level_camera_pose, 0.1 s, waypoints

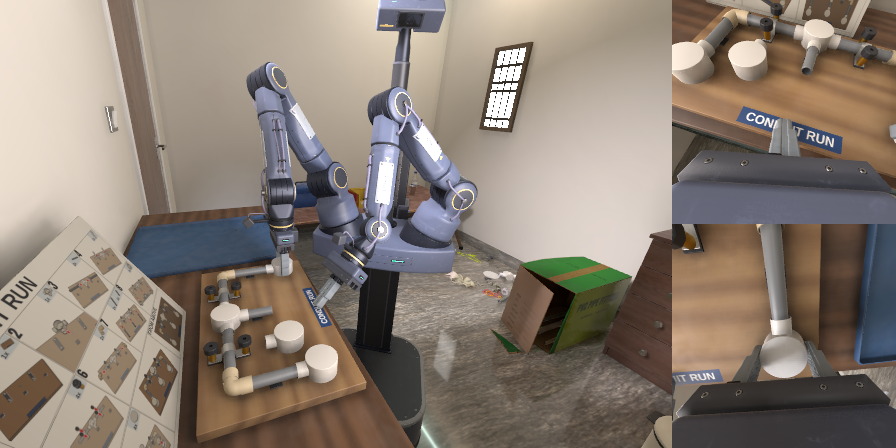R -139 440 778, 0 100 1, -36 -1 93, 59. L -21 442 614, -59 70 -40, -57 -1 82, 0. Base. Camera 478, 1 36 93, 100 -4 0
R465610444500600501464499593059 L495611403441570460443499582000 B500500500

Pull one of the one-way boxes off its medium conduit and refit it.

R464610444500600500464500593049 L496615404444573461443499582000
